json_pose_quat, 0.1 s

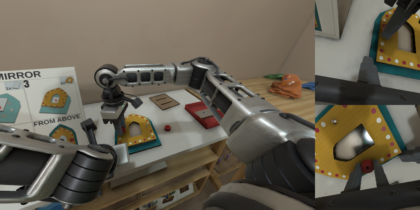R 442 -119 45, 0 0 -100, -77 63 0, 26. L 374 -61 23, 64 -21 -74, -31 -95 0, 0. Base. Head -37 32. Camera 112 -53 343, 68 -51 -53, -60 -80 0
{"right": {"position": [0.442, -0.119, 0.045], "rotation": [0.002, -0.428, 0.904, 0.000], "gripper": 0.026}, "left": {"position": [0.374, -0.061, 0.023], "rotation": [0.058, 0.921, -0.147, 0.356], "gripper": 0.000}, "base": [0.000, 0.000, 0.000], "head": [-0.637, 0.553]}

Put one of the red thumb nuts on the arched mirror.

{"right": {"position": [0.442, -0.119, 0.044], "rotation": [0.002, -0.184, 0.983, -0.001], "gripper": 0.000}, "left": {"position": [0.374, -0.061, 0.020], "rotation": [0.057, 0.922, -0.148, 0.353]}}
